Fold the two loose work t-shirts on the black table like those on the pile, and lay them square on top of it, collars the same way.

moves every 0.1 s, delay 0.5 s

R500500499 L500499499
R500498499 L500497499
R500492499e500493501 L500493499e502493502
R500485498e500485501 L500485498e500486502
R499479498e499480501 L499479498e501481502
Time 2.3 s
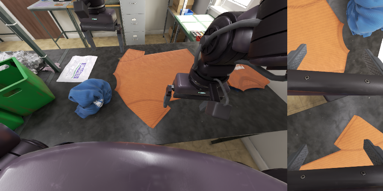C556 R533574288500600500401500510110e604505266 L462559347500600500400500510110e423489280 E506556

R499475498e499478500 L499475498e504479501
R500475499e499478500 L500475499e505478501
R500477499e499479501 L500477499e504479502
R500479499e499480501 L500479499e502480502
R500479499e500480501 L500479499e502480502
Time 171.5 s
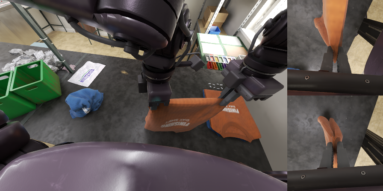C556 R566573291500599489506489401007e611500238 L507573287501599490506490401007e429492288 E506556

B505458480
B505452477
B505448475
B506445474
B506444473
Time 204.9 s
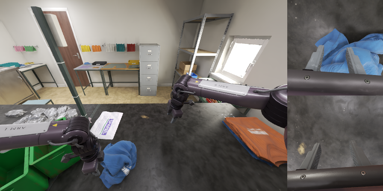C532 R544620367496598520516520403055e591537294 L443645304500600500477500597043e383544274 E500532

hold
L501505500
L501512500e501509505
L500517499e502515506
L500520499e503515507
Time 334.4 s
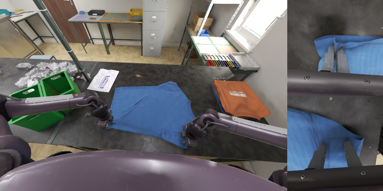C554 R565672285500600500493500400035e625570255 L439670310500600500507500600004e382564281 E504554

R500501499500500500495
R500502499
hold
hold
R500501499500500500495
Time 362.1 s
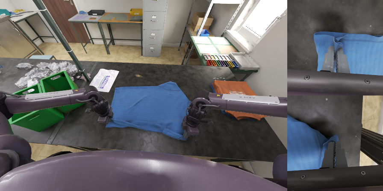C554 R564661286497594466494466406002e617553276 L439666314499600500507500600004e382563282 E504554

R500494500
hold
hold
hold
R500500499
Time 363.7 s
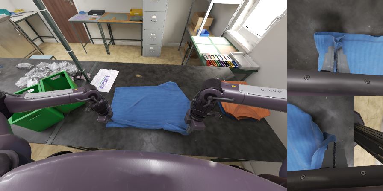C554 R563642289498596473493473404002e620546271 L439665315499600498507502600004e382562282 E504554

R496483515503500500500e492485506 L500496501
R496484517503500500500e493488506 L500496501499500500500
R496485518 L499496500
R497488517502500500500 L499497500499500500500
R498491513502500500500e493491506 L500498499
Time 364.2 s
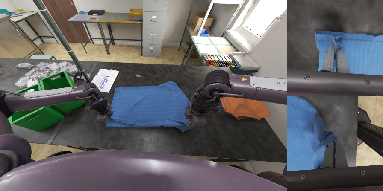C554 R560632295499598481493481402002e619538270 L439664315499600496508504600004e383562283 E504554

R499494508e494491504 L501498499
R499497503501500500500
L500499499
hold
hold
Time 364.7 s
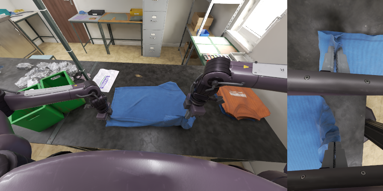C554 R558624304499599485493485401002e616532273 L438662316500600494508506600004e383561283 E504554

hold
hold
hold
hold
hold
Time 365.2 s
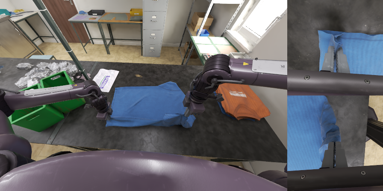C554 R558623306499599486493486401002e615530274 L438662316500600494508506600004e383561283 E504554

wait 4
R499499504 L500499500499500500500
R496497510
R494497515499500500500 L500499501499500500500
R494497518498500500500 L499500502
R494498522 L499500503499499500500
R494499524499500500500 L500500502498499500500
R497501525498500500500 L500500502498500500500
R500505525498500500500 L500500503498500501500
R501510524498500500500 L500500503498500501500
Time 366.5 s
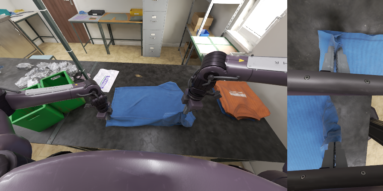C554 R556622310499599485493485401002e612529277 L438662317500600492508508599004e384561284 E504554

R502515523497500500500e478505519 L500500502498500500500
R503519523497500500500 L500500502498500500500
R503522523498500501500 L500500502498500500500
R503522521498500501500 L500500502
R503522520498500500500 L500501502499500500500
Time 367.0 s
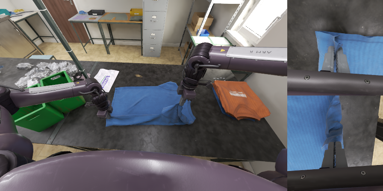C554 R554623324499598481493481402002e603529286 L438662318499599489507511599004e386562286 E504554

R503522518 L500502501498500500500
R503522518 L500502501
R503522517 L500503501499500501500
R503523517 L500503502498500501500
R503524516 L501504502e508500508
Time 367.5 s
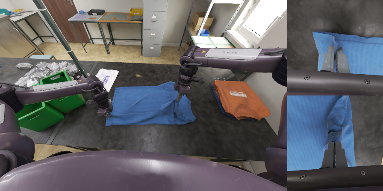C554 R555634337498597475493475403002e592534295 L438662320499599486507514599004e387562288 E504554

R503524515 L501504502499500500500
R502525514 L500504501499500500500
R503525513 L500505500498500500500
R503523510 L500505501
R502520507 L500504501499500500500
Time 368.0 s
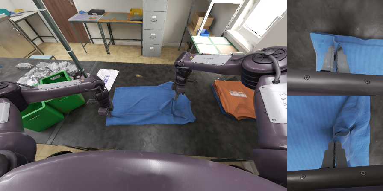C554 R557648349498597474493474404002e578546303 L438665322499598482507518598004e390563291 E504554

R502516505 L501502500
R502511503e477525498 L501501499
R501505500
hold
hold
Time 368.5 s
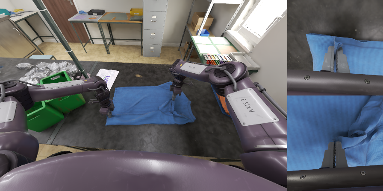C554 R558661356498597474493474404002e567558306 L438668323499598480507520598004e392564292 E504554

hold
hold
hold
R502498495 L501499500
R502497494
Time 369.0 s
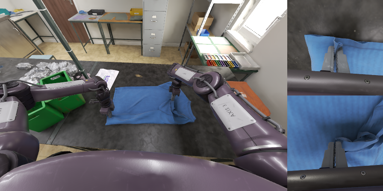C554 R558666359498597474493474404002e560566305 L438668323499598479507521598004e393564292 E504554

L502499499
hold
hold
L500499499499500500500
R501499497500500500510 L500499499499500500510
L501499499500500500508
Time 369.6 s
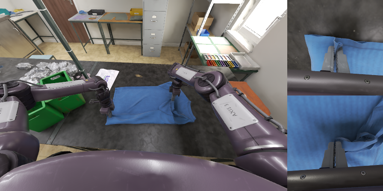C554 R558666358498597474493474404002e561565305 L438668323499598479507521598004e393564293 E504554

R501500498501500500520 L501499500501500500518
R501501499502500500500 L501499501
R501501499502500500500 L501499502501500500500
R500501500502500500500 L501499502502500500500
R500501500502500500500 L500499502
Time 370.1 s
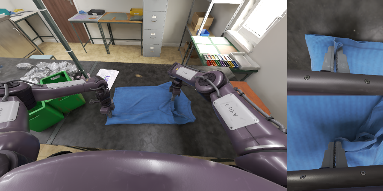C554 R558666358498597474493474404002e561565305 L438668323499598479507521597004e393565293 E504554

R501501499502500500500 L500499501501500500500
R501501499502500500500 L501499501
R501500501502500500500 L501499502502500500500
R502500504503500500500 L501500504503500500500
R503500507504500500500 L501500506504500500500
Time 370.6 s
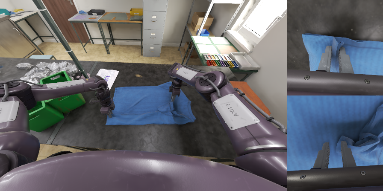C554 R558667360498597477493477403022e561565305 L438668325499598481507519598022e393564293 E504554

R504500509505500500500 L501499508505500500500
R504500509506500500500 L502499510506500500500
R504499509508500499500 L502499512506500500503
R504498506508500499500 L502500512507500500500
R504494501506500500500 L501499513508500500505
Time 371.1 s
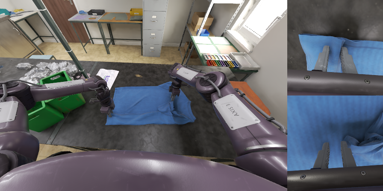C554 R558668362499598481493481402022e562566305 L438669326499599484507516598022e392564292 E504554

R504486496505500500500 L501496512506500500500
R505477492504500500500 L502492511502500499503
R507475490503500500500 L502487510
R507479488502500500500 L501481510500500500503
R506484486501500500500 L501479510e505490507
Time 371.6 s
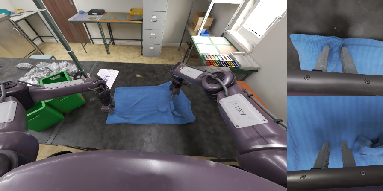C554 R560668368500600493493493401022e567564305 L439669333499600494507506600023e392564292 E504554

R505488485 L501479510
R505492483 L501481511
R504494481 L502483512
R503494479 L501485513
R503494477 L501486514501500500504
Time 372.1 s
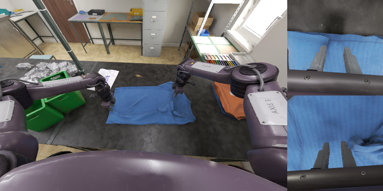C554 R563658365500600500493500400022e584553301 L439663340500600499507501600033e392562292 E504554

R503496474 L501486514
R502496472 L501486515e512491511
R502497473 L500487514e513488513
R502498476 L500489513500500500505e513487512
R501499479 L500492510
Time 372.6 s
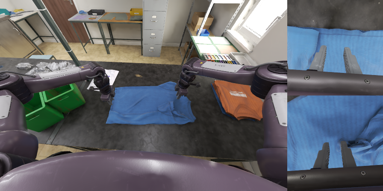C554 R565653356500600500493500400022e594549296 L439654347500600499507501600033e394558295 E504554

R500499484 L501494508e510492508
R500499489 L500496504
R500499495
L499499499
hold
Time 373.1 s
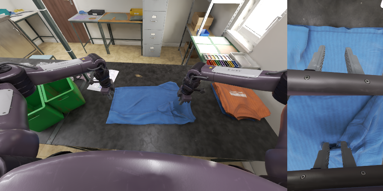C554 R566652342500600500493500400022e604547289 L439647355500600500507500600038e398553299 E504554

hold
hold
hold
R499500500 L500500498
R499500501
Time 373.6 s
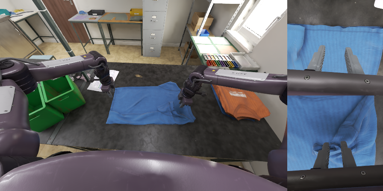C554 R566652338500600500493500400022e607547287 L440646358500600500507500600038e400551301 E504554

hold
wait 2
R495500499
R490500499500500500504
R486501499
R484502499500500500507
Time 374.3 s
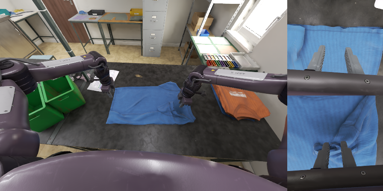C554 R566652339500600500493500400022e606547287 L439646357500600500507500600038e400551300 E504554

R483504500
R482505500501500500504
R482507500 L500499499
R483509499500500500504
R485511500
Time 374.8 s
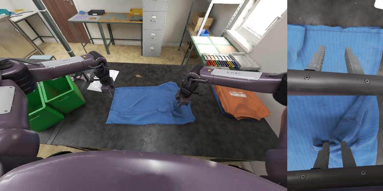C554 R561653339500600500493500400028e604548289 L439646358500600500507500600038e400551300 E504554

R488512500500500500503
R492514499e489506506
R497516499
R501519499
R504522498
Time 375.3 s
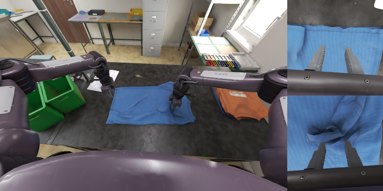C554 R552657339500600500493500400037e599551293 L439646358500600500507500600038e400551300 E504554

R507515498
R511506499
R517500500
R522499499
R526499500
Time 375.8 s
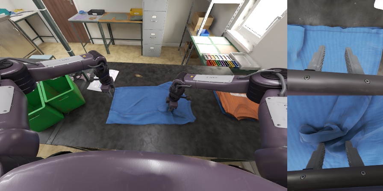C554 R549666339500600500493500400040e594555296 L439645358500600500507500600038e400550300 E504554

R527500500
R526500500e508497494
R524499499e508496493
R524499499e508498493
R524500499e507498493
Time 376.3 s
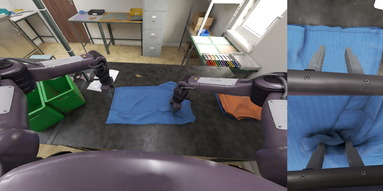C554 R559669339500600500493500400040e599556293 L439645358500600500507500600038e400550300 E504554

R522500500
R519498500
R515492501
R512485503
R509481505
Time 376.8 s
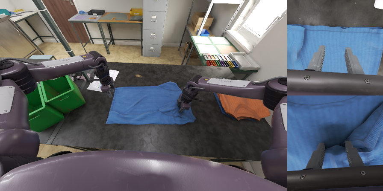C554 R571669340500600500493500400040e603555290 L439646358500600500507500600038e400550300 E504554

R506479506
R504479507
R502481509500500500503
R501482510
R500482512
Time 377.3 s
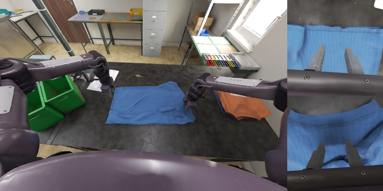C554 R580664342500600500493500400040e608552286 L439645358500600500507500600038e400550300 E504554

R498484512
R497485512
R497487512e488494510
R496489511
R496490510
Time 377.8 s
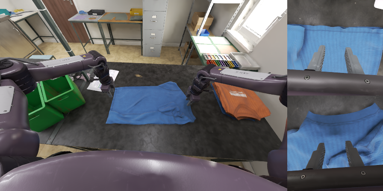C554 R582655347500600500493500400042e607548286 L439645358500600500507500600038e400550300 E504554

R496491509
R496493507
R497494506
R498496503
hold
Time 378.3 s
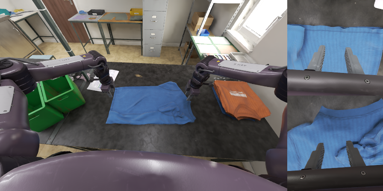C554 R580648354500600500493500400043e603545290 L439645358500600500507500600038e400550300 E504554

hold
hold
hold
R494502496
R487504493501500500497
